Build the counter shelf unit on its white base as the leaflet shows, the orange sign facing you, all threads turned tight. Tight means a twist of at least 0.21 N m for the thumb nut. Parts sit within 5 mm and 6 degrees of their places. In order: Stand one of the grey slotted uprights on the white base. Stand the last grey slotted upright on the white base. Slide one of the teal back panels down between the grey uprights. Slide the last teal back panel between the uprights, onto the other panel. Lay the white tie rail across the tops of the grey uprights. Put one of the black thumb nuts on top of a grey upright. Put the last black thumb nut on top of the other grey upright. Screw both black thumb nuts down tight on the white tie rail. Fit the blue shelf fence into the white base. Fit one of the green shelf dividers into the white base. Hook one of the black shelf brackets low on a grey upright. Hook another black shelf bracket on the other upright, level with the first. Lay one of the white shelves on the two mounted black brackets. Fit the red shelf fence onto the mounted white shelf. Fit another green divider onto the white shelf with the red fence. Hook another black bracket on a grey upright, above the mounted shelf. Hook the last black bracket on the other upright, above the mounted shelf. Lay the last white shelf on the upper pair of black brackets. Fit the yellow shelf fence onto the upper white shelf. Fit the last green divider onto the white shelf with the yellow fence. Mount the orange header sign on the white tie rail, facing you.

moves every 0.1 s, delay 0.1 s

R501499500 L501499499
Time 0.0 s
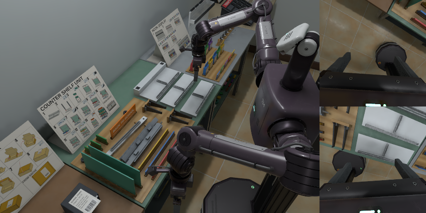C544 R549728551500600500511500599110e621637558 L515719362500600500511500599110e581630330

hold
L501500498
L502499496501500501500
L502499493502500502500
R502499499 L502499490503500502500e508501495
L502499488503500502500e510500495
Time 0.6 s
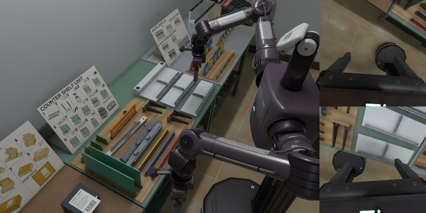C544 R549728551501600500511500599110e621637558 L515719359498600503511498599110e584631328

L503499487504500502500e511503493
L504500486505501502500e513506490
L504501486505501503500e515508489
L505502487506501504500e517510488
L505504488507502504500e518512486
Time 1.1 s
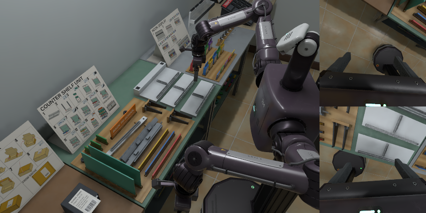C544 R549728551501600500511500599110e621638558 L516719353494599511513490599110e591633323

L505506490508503505500e517514486
L505508494509504505500e517517486
L505510498510504505500e515521486
L504511503511506506500
L503512509511507507500
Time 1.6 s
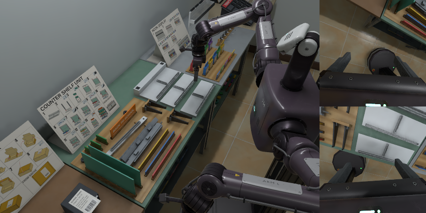C544 R549727551501600500511500599110e621637558 L518723350486595529521474594110e601642315

L503513514511509507500e509529488
L501513520512510507500e504532489
L499512527512511508500e500532491
L499511532511513509500e497531492
L499509537511514510500e494531494
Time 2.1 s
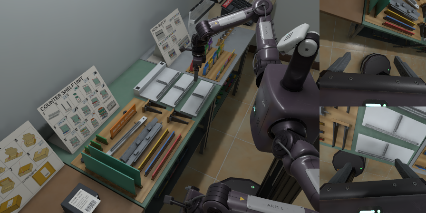C544 R549727551501600500511500599110e621638558 L518731361481583552543460581110e606658309

L499507541511515510500e490529496
L499504544510515510500e485528499
L500502546510516511500e482527501
L501499548509517511500
L503497547507517511500
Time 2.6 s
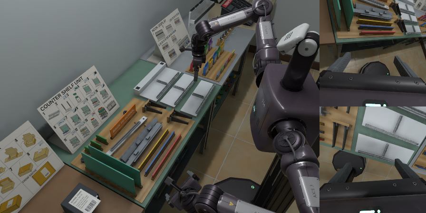C544 R549727551500600500511500599110e621637558 L517734384485567572572458555110e600673307

L505497545506517511500
Re499500500 L506495543506516512500e477510506
L508495541505516512500e477505506
L510494539504516512500e476502507
L511496534502515510500e475499507
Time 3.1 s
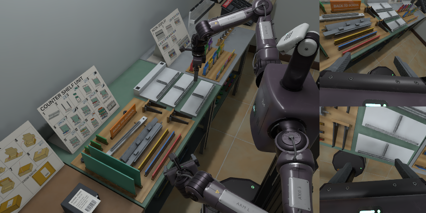C544 R549727551500600500511500599110e621637558 L520732411497557582594474521110e586680311

L510496528501514510500e477497507
L510496525501513509500e479496508
L511498521501511508500e483495507
L510499517501510508500e486492507
L509499514500509507500e486492506
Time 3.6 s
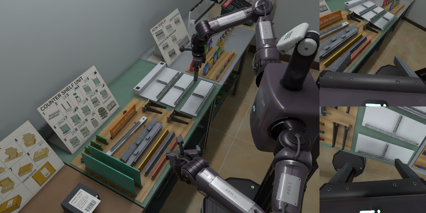C544 R549728551501600500511500599110e621637558 L525730424508556583599490497110e576677314

L507499510499508506500e488494507
L506500508499507505500e489495506
L505500506500505504500e492494504
L504500504500503503500
L503500502500502502500
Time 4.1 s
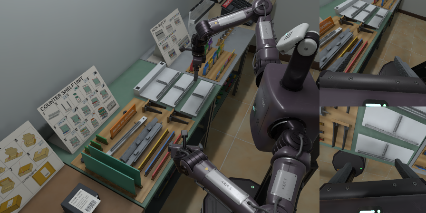C544 R549727551500600500511500599110e621637558 L527731428512558581599498487110e572674317

hold
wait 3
L502499499
hold
hold
hold
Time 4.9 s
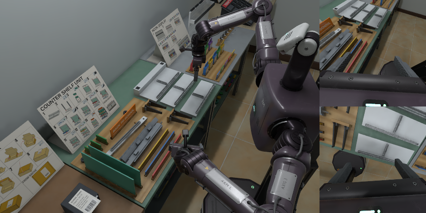C544 R549728551501600500511500599110e621637558 L528731429512558581599499485110e572674317

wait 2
R501500500499500501500
R501501500497500502500
R502502501496500503500
R503503502496501503500
R503504503496502503500
R503506502495503503500
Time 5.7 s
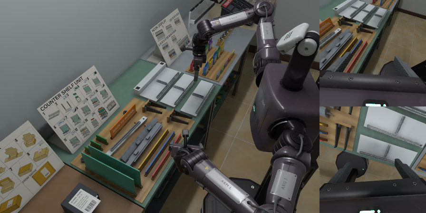C544 R549729552497600495512506599110e624641560 L528731429512558581599499485110e572674317

R502507501493504503500
R502509500492503503500
R501511497492502504500e508520507
R499512493491502504500e507525508
R497513490490501504500e504527508
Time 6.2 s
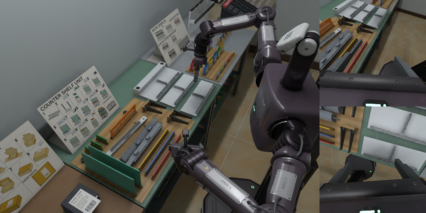C544 R550734552490598482516520597110e630650564 L528731429512558581599499485110e572674317

R495515486489500504500e502529508 L501499499
R492516481489499505500e500534508
R489516477489498505500e496535507
R486514472489496504500e489532506
R484514467490494504500e483533505
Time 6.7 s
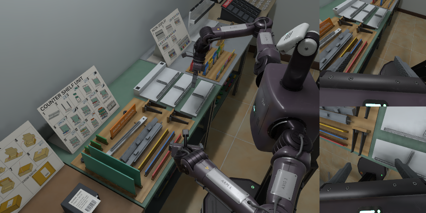C544 R545743542483590459512543590110e630669568 L528731429512558581599499485110e572674317

R482512463491492505500
R480509459491491505500e477529502
R480507457492490504500e471525501
R480504456494488504500e467520498
R480501454495486505500e463514497
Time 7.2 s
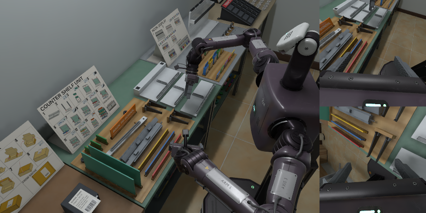C544 R535749523484581443496557582110e620681569 L528731429512558581599499485110e572674317

R482500455497486505500e463509495
R483499458499486504500e462505492
R486498462501485504500e459499491
R487497466504485504500e460492489
R489496470506486504500e464488487
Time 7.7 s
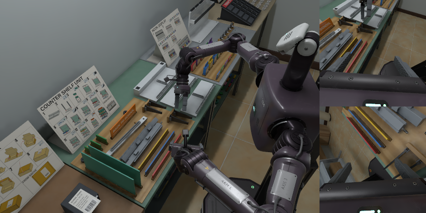C544 R525749500495577437470559575110e600685565 L528730429512558581599499485110e572674317

R490496476507487504500e464484487
R491496482508488504500e468479486
R491497489510490503500e471477483
R492498497513492501500e471475481
R493497505515495500500e475474481
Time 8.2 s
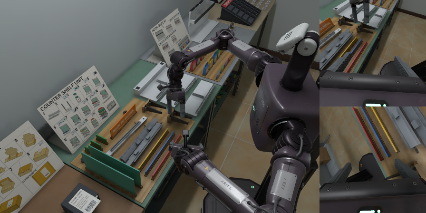C544 R519748488504586448448546572110e582675558 L528731429512558581599499485110e572674317

R493496510515497500500e480472482
R493495514515498500500e484473483
R492492517515499501500e486474482
R492490518514500502500e489475483
R492490518513501502500e491478484
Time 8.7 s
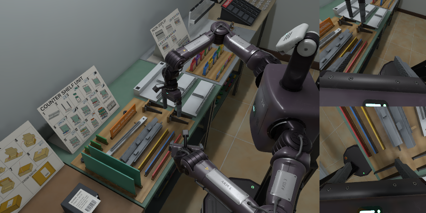C544 R513745495505597477443522579110e572657547 L528730429512558581599499485110e572674317

R493490518511501502500e493480485
R494490517510501502500e495481486
R495490514508501502500e495486488
R496491511507501501500e496490490
R498493509505500501500e496493492
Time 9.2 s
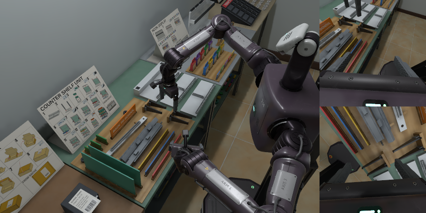C544 R509740504501600496444504583110e571648541 L528730429512558581599499485110e572674317

R499496506503500501500e497496495
hold
hold
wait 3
R503499500
hold
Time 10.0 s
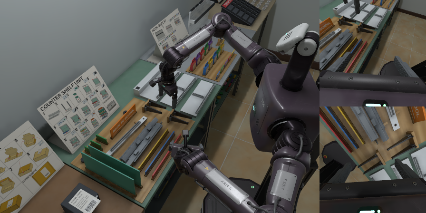C544 R508738505501600500444500583110e571647541 L528731429512558581599499485110e572674317

hold
hold
R498503497
R493507492500499500500
R486513486501496499500
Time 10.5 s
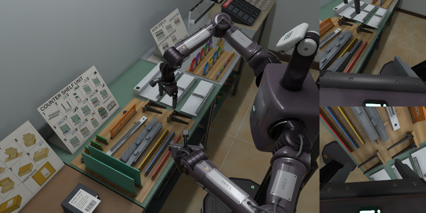C544 R508739505501600500444501583110e569648539 L528730429512558581599499485110e572674317

R480519480501493499460
R473526473501487499460
R469530467501482499460
R468532464500480500460
R470531464499481501460
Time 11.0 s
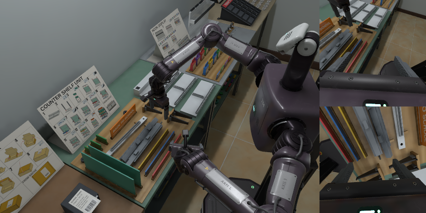C544 R494753490503600502427501568085e553657518 L528731429512558581599499485110e572674317

R475527468498484502460e481533458
R481523474498488502464e487532467
R489516483499493502500e493522476
R494509490
R498504496499499501500
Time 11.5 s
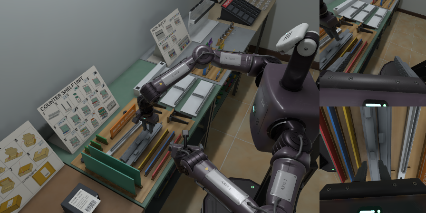C544 R483766476502600500413501550027e547669502 L528731428512558581599499485110e572675316

hold
hold
hold
hold
hold
R502499502
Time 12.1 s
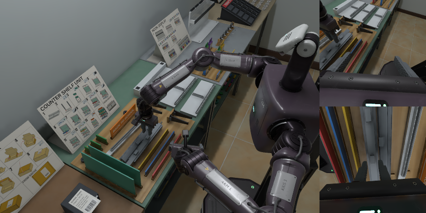C544 R482766475501600499413501549027e547669502 L528731428512558581599499485110e572675317

hold
hold
hold
R502504501
R503509501501500501500
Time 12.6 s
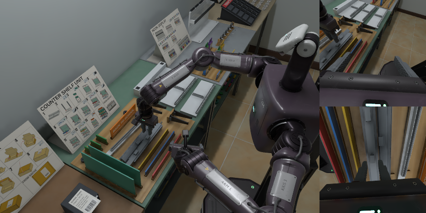C544 R482767475501600499413501549027e547670503 L528731428512558581599499485110e572675316

R503515501
R503518501501500501500
R502518501
R501515501500500501500
R502510501
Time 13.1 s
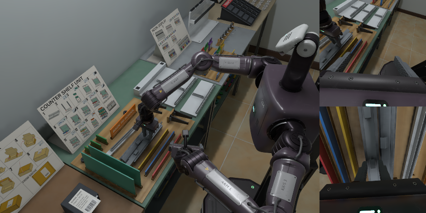C544 R482775475500600501413499549027e547674502 L528731428512558581599499485110e572675316

R502506501e500512497
hold
R502500502
hold
R502499501500500500473
hold
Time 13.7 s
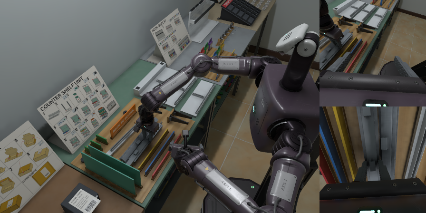C544 R482778475499600501413499549027e547677502 L528731428512558581599499485110e572674317

hold
hold
hold
hold
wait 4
R501494500
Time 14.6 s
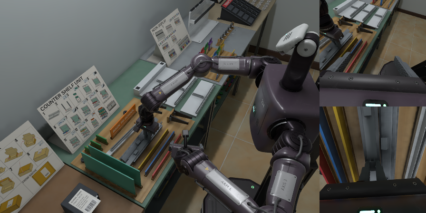C544 R482778475499600501413499549013e547677502 L528731428512558581599499485110e572674317

R501487500
R501477501
R501469502499500501500
R496462504497498504500
R491458509495496508500
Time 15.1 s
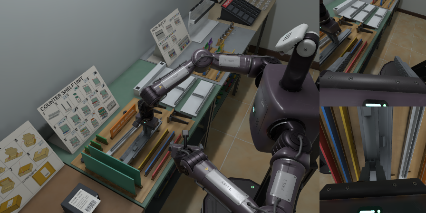C544 R482767475498600500413498549013e547672504 L528731428512558581599499485110e572674316

R486460519495493514500
R483463528496491518500
R483467537498489521500e525482549
R485469544500489523500e530485549
R488471549503490522500e533491546
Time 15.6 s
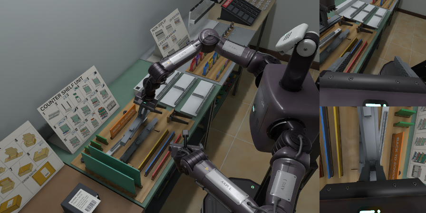C544 R473748490468594491410473534013e556660527 L528730429512558581599499485110e572674317

R491473553506492521500e533495540
R494475555510493520500e534502537
R497475556512494519500e534508534
R500476557513495517500e534509530
R502477558515496515500e534511526
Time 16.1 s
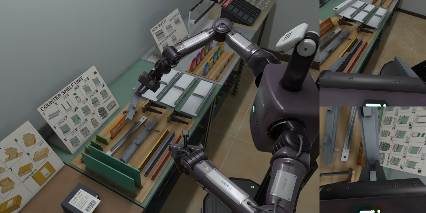C544 R468733523434575500425434511013e580659554 L528730429512558581599499485110e572674317

R505478558517497514500e532509521
R507478558518498513500e532512519
R508478557519499511500e531514516
R510480558520499510500
R512482557521499509500
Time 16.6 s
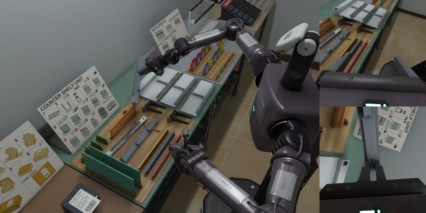C544 R471722555419555520442421481013e599666565 L528731429512558581599499485110e572674317

R513482557522500508500
R515483556522500507500
R517485555523500506500e525517506
R518486554524501505500
R520488554525501504500
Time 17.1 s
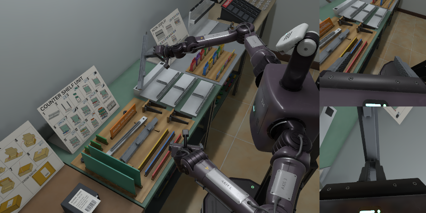C544 R478714584413534537451428451013e612672568 L528731429512558581599499485110e572674317

R521489553525501503500
R523492552525501502500
R525494551525501502500
R527497550524501502500
R528500549523501501500
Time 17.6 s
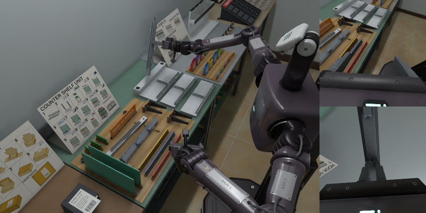C544 R491711617413507549452460422013e622678569 L528730429512558581599499485110e572674317

R531504548522501500500
R532507546519501500500
R532510544516501500500
R527510536511500500500e482512498
R522508527506500500500e486515499
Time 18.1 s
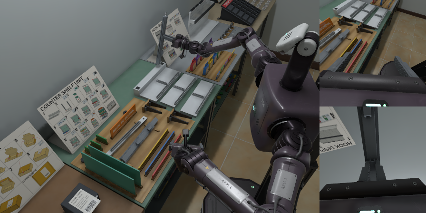C544 R507716642414491549452488413013e616681569 L528731429512558581599499485110e572674317

R517507518
R511502510
R505499503501500501500
hold
hold
